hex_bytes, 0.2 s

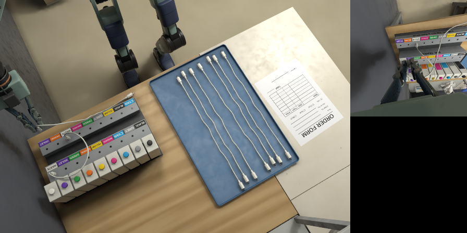R -433 947 234, 17 90 -41, 82 10 56, 12. Base. Camera 1160, 0 96 26, 100 0 0

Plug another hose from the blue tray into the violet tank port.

6BE7CC9EE7BE7E7949FFE800800800
